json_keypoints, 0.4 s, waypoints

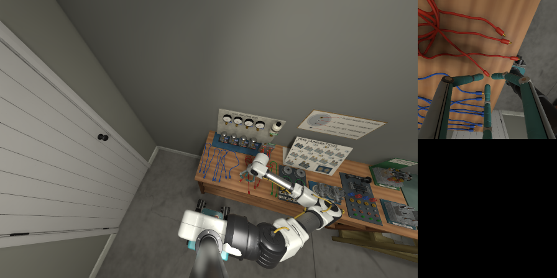R 397 -188 88, -12 10 -99, -96 25 14, 23, tips 0 -17 199, 16 9 200, -15 9 199. Base. Camera 40 7 1183, 49 13 -86, 25 -97 -1
{"arm": {"points": [411.3, -200.7, 206.6, 417.4, -193.7, 85.1, 376.5, -183.0, 91.1], "thumb": [0.0, -17.4, 199.4], "index": [15.7, 9.1, 199.5], "middle": [-15.2, 9.2, 199.5]}, "base": [0.0, 0.0, 0.000]}

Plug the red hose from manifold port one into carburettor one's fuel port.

{"arm": {"points": [405.9, -196.5, 200.1, 410.5, -186.3, 78.7, 368.5, -180.0, 85.3], "thumb": [0.0, -17.9, 199.9], "index": [15.7, 9.2, 199.6], "middle": [-15.4, 9.2, 199.5]}}
